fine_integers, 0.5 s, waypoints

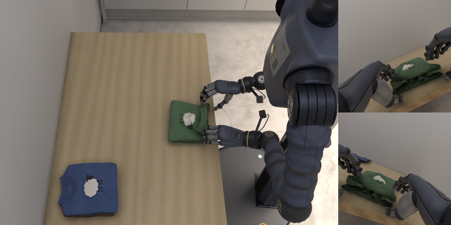R 264 -102 45, 53 31 -79, 83 -2 55, 54, tips 15 13 125, 21 82 125, 4 82 125, -13 80 122, -28 83 110. L 254 33 41, 57 -26 -78, -82 -8 -57, 51, tips 15 -14 125, 21 -80 126, 4 -80 125, -13 -80 121, -27 -83 109. Base. Camera 407 781 1327, 1 -54 -84, -100 -9 4
26422,-10248,4484,19025,20566,9201,5423,1506,1267,12469,2093,8205,12527,378,8177,12525,-1257,8043,12183,-2762,8329,10953,25387,3261,4140,-19531,19528,-9178,5131,1482,-1374,12458,2089,-8005,12558,396,-8007,12532,-1252,-8043,12145,-2747,-8253,10942,0,0,0

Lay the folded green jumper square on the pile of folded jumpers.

26284,-9947,7046,20008,21499,7183,6496,1513,674,12448,2089,8712,12506,383,8656,12507,-1256,8621,12181,-2742,8675,10920,25104,6248,7800,-19401,21217,-7932,6013,1487,-886,12444,2085,-8395,12544,400,-8418,12516,-1249,-8434,12135,-2720,-8718,10932,-1,0,2
